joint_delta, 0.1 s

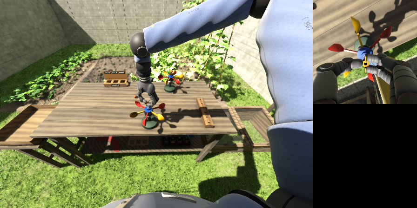R joints 117 17 -112 115 -68 19 -52, 632 26 1031, -2 -2 -100, -53 -85 3, 6, tips 0 -16 158, 15 12 159, -15 13 160. Torso joints 689. Base. Camera 139 -8 1508, 72 -3 -70, -5 -100 0

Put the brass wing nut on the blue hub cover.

R500499494500505496500494t500505498i500496498m500495498 B500500500
